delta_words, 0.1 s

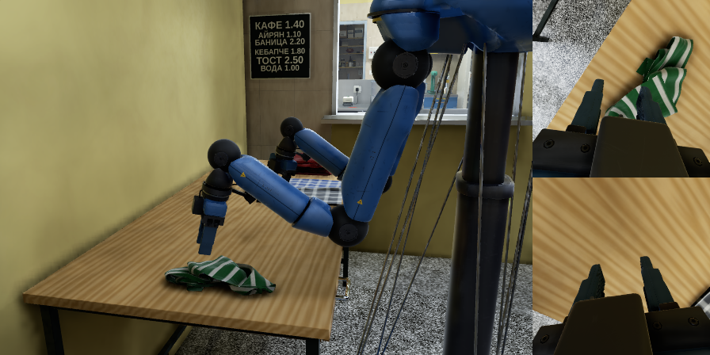R 24 409 1427, -25 97 7, -60 -21 77, 48. L -156 405 961, -26 97 2, -22 -8 97, 44. Base. Camera 1359, 0 25 97, 100 2 0

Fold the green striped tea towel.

R away 1 tipaway 0 L away 1 tipaway 0 B488516542
